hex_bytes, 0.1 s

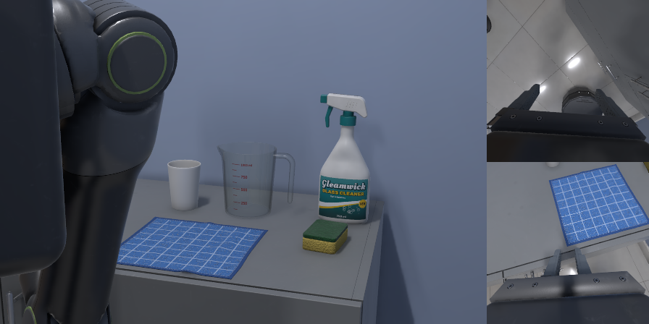R -263 394 1033, 27 81 52, 89 -1 -46, 26. L -810 406 929, 0 100 0, 87 0 49, 110. Camera 461, 0 25 97, 100 -1 0

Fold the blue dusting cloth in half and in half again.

8057FF881800800800C277FF7FA801800800800000
